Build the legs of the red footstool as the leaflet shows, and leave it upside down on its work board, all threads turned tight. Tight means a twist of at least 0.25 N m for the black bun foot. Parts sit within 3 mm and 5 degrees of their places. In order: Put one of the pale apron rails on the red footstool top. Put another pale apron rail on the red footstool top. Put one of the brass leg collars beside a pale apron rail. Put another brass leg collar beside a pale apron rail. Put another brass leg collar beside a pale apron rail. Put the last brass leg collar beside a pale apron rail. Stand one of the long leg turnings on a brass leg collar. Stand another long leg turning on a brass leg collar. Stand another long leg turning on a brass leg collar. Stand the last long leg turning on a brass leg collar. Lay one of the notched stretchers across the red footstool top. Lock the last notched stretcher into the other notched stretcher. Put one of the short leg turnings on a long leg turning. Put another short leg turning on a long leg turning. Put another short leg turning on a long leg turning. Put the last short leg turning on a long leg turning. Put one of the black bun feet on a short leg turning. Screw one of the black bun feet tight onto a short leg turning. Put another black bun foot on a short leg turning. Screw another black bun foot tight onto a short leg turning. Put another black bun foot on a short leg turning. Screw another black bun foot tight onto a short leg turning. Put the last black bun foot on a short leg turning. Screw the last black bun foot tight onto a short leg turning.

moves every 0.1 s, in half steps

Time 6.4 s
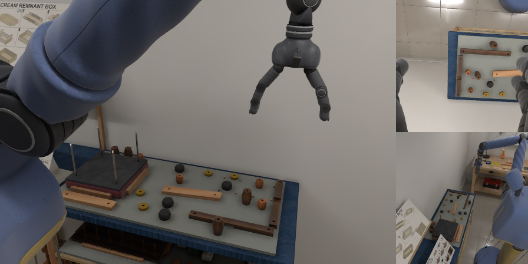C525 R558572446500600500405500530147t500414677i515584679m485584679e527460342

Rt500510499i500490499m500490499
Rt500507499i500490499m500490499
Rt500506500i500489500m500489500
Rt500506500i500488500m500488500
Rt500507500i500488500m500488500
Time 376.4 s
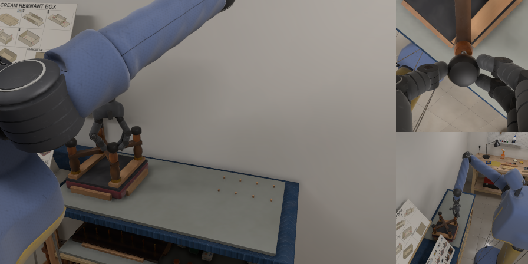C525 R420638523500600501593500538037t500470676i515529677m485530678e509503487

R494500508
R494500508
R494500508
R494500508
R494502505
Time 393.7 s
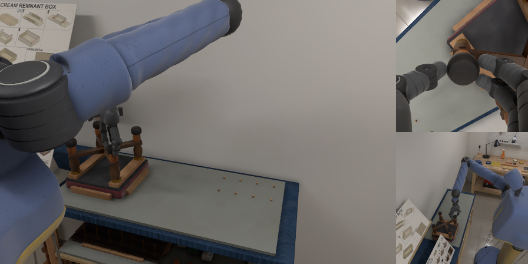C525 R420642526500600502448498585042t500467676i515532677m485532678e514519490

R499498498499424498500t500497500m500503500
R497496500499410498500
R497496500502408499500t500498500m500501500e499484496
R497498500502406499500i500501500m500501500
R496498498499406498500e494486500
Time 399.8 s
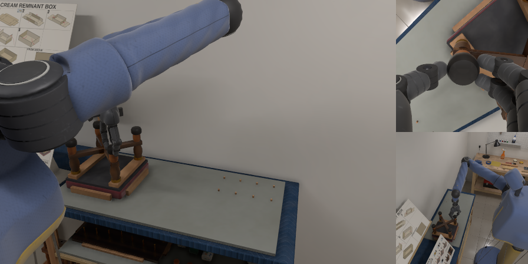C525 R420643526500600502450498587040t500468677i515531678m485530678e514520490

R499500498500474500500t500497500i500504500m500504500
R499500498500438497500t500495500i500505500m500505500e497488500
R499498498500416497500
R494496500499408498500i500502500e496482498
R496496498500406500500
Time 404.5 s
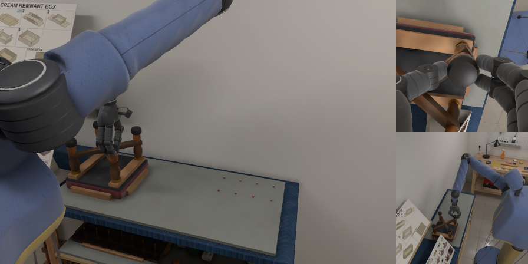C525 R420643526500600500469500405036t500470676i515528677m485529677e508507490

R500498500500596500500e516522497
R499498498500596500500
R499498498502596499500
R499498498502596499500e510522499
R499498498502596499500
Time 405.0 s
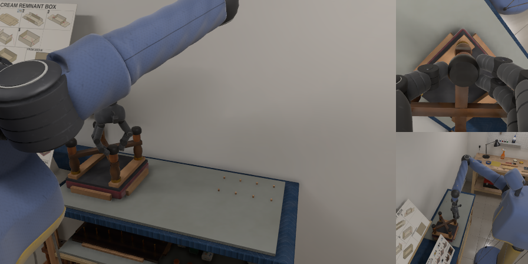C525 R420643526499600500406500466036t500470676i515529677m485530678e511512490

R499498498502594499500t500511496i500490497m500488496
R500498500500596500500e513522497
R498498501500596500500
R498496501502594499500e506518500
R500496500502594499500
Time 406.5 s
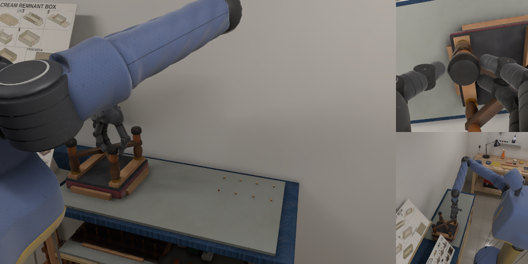C525 R420643526499600501409499542046t500465676i515533677m485534677e513517490

R498498501500406500500t500499500i500501500m500501500e496486498
R497498500500408500500i500502500m500502500
R496496498499408498500t500499500e493482501
R496498498499406498500t500499500
R496496501500406500500i500501501m500501501e492480499
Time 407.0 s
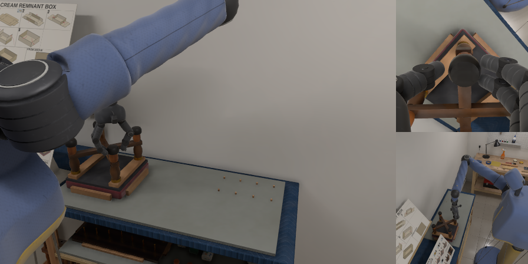C525 R420643526500600500411500455049t500464676i515535677m485535677e510512490

R497498500500406500500
R499498498500406500500
R496498498500408500500t500499501e492482499
R496496498500408500500
R496496498500406500500
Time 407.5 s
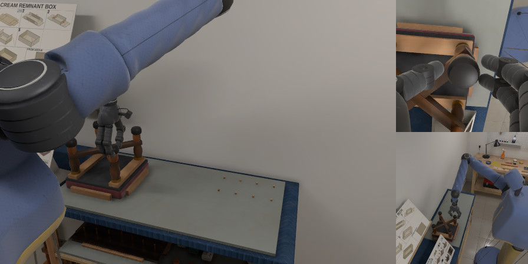C525 R420643527500600500480500402051t500462677i515536678m485536678e507506490

R496498498500408500500e489480499
R496498498500408500500
R496496498500406500500
R499498498500408500500e490482498
R499498498500408500500
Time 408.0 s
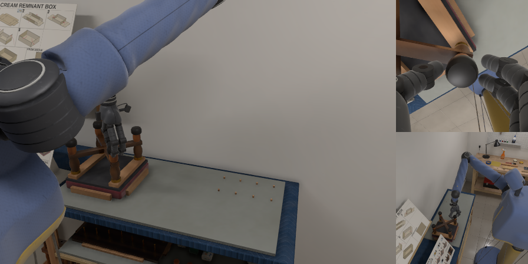C525 R420643527501600500564500423051t500462677i515536678m485536678e504500490

R496496498500406500500
R497496497500406500500e489482499
R497498497500408500500
R497498497500408500500
R497498497500416500500t500509500i500491500m500491500e492484497
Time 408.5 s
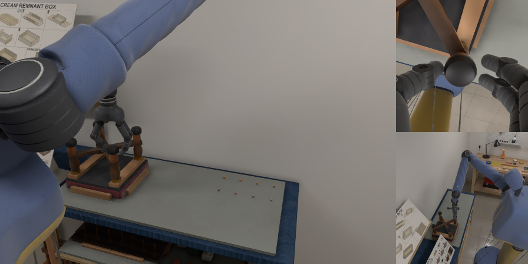C525 R420643526500600501600500503051t500462677i515536678m485536678e500495490

R496496498500434500500t500503499i500498499m500498499
R496498498500456500500t500507498i500495499m500496499
R499498498500480500500t500511496i500494498m500494498
R500498497500494500500t500515496i500490498m500490498
Rt500514496m500492498
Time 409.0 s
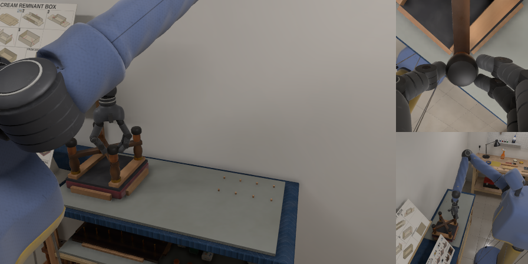C525 R419643526500600501592500538038t500468676i515528677m485528677e499492490

Rt500516496i500491498m500492498
hold
hold
R500496500502542499500t500520494i500489497m500489497
R500496500500584500500t500521493i500488496e514520501
R500498500500598500500i500488497
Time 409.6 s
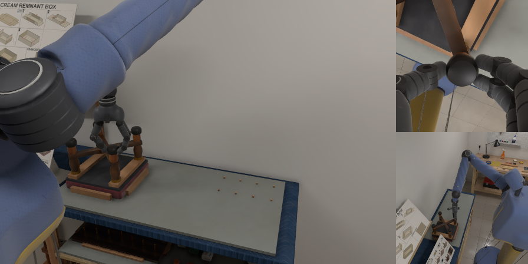C525 R419643526500600501600500500036t500468676i515527677m485527677e500494490

R500498500500600500500
R501496502500600500500m500489497e516526500
R501496502500600500500m500488497
R501496502500600500500
R501496502500600500500e517524498
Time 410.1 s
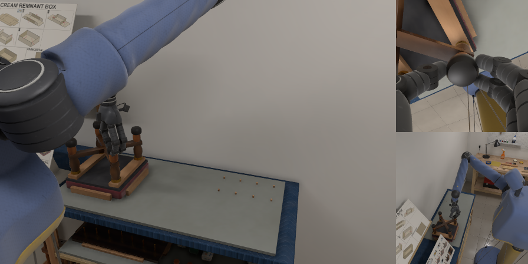C525 R419643526500600500559501419036t500469676i515527677m485527677e505501490

R503498500502598499500
R503498500502600499500
R503496500500600500500e520524496
R503496500500598500500
R502498499502588499500
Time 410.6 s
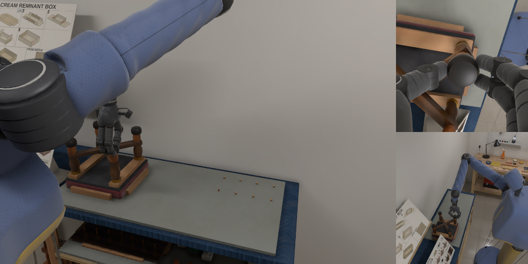C525 R420643527499600500472500404036t500470676i515528677m485528677e508507490

R502496499502578499500e511518498
R502496499500574500500
R502498499502572499500e513516497
R502496499502572499500
R500496497502574499500t500518494i500486496m500486496
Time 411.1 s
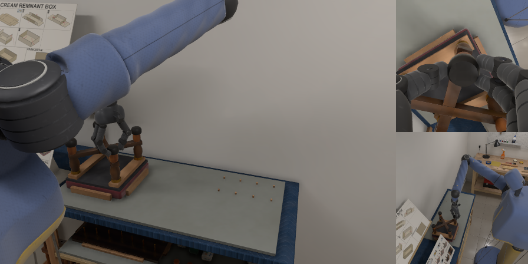C525 R420643526499600501418500443036t500470676i515528678m485529677e511511489

R500496497502572499500e511514498
R500496497500572500500
R499496498500574500500e509514498
R499496498502574499500
R499496498502572499500
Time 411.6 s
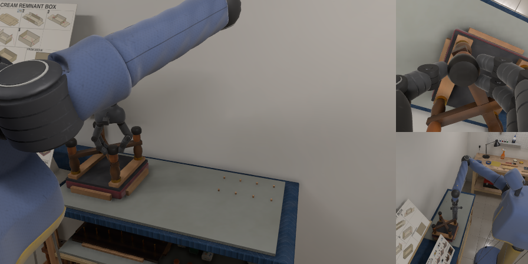C525 R420643526499600502400499507036t500470676i515528678m485529677e513515489

R499496498500572500500e509516498
R499496498500572500500
R500496500499570498500
R500496500499554498500
R500496500502536499500e502504499
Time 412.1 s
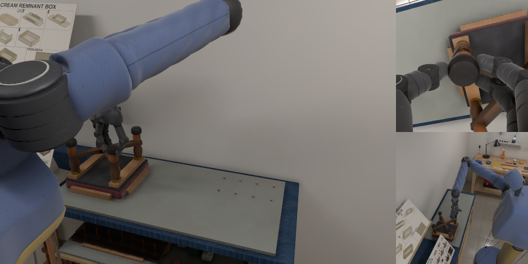C525 R420643526499600501419499559036t500471676i515528678m485529677e514519489

R497498500500496500500
hold
hold
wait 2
R497498497t500514496i500488497m500488497
R497500497t500506499i500495499m500496499
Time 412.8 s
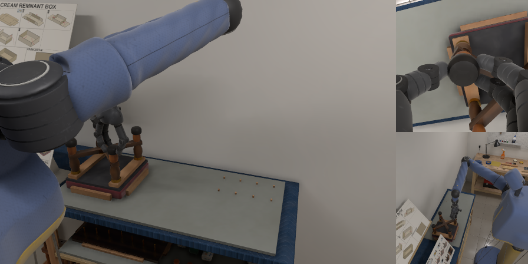C525 R420643526499600501417499555037t500470676i515529678m485529677e514518489

Rt500499500i500501500m500501500
Rt500498500i500502500m500502500
Rt500497500i500503500m500503500
Rt500496500i500504500m500503500
Rt500495500i500505500m500505500
hold
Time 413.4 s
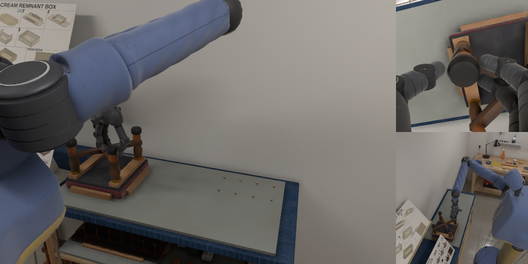C525 R420644526499600501417499555048t500464676i515535678m485535678e514519489

hold
Rt500509500i500491500m500491500
Rt500502500i500498500m500498500
Rt500509498i500493499m500494499
Rt500505500i500495500m500501500
Rt500500501
Rt500504499i500497499m500496499
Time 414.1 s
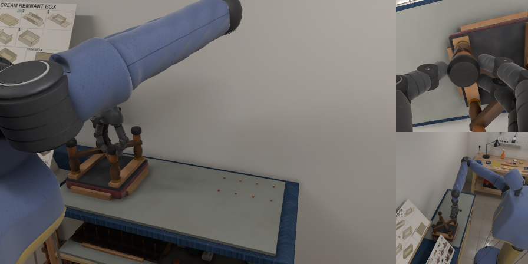C525 R420644526499600501417499555040t500469677i515530678m485532678e514518489

R497498500t500512496i500491497m500490498
Rt500511496i500492497m500491498
R497498500500506500500t500512496i500491497
R497496500500518500500t500513496i500490497m500492498
R496496498500526500500t500514496i500489497m500491498
R496496498500528500500t500515495i500488497m500489498
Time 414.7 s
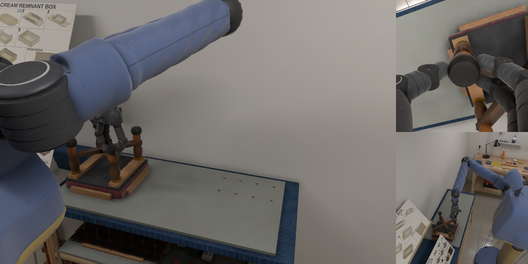C525 R420644526499600501423499564036t500471676i515529678m485530677e514520489

R497496500500526500500t500518494i500487496m500487497
R498496501500518500500i500487496m500486496
R498496501500514500500
R499498498500496500500
hold
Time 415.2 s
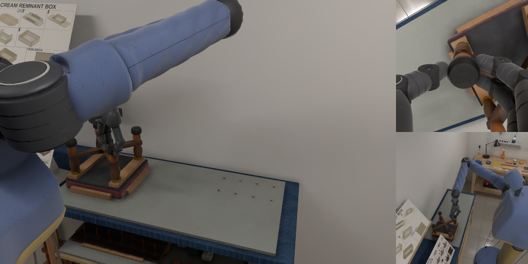C525 R420644525499600501430499572035t500471676i515528677m485530677e515521489

hold
hold
hold
R497498497500500500500
hold
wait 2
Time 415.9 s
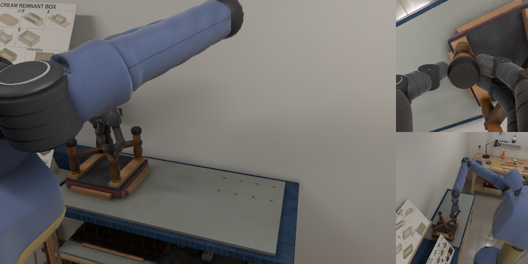C525 R420644525498600501430498571037t500471676i515529677m485531678e515521489

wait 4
Rt500513496i500492498m500490498
Rt500504499i500497499m500497499
Rt500499500i500501500m500501500
Rt500498500i500502500m500502500
Rt500497500i500503500m500503500
Rt500495500i500504500m500504500
Rt500493500i500507500m500506500
Rm500503500
hold
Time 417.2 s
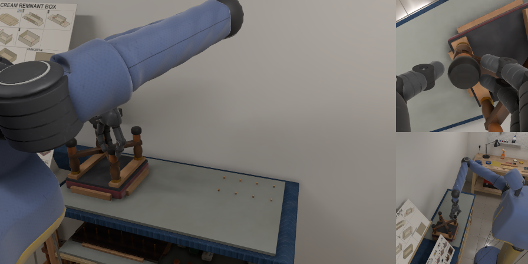C525 R420644525498600501430498571052t500463676i515536678m485538678e515521489

hold
hold
hold
R497480500
R500462500t500495500i500505500m500505500e498460489
R506440495t500486500i500513500m500513500e500440479
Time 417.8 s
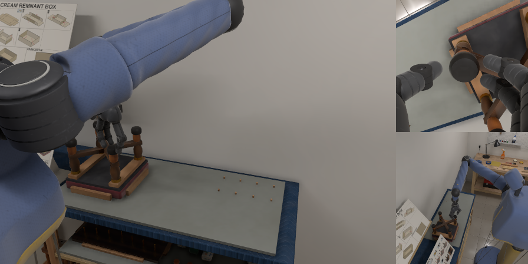C525 R420639525499600501430499571059t500459676i515540678m485540678e514517488

R514420488t500479500i500520500m500521500
R528410478500500497500t500482500i500518500m500518500
R540412470e537444442
R545420469499502498500e530422431
R543432470e526426432
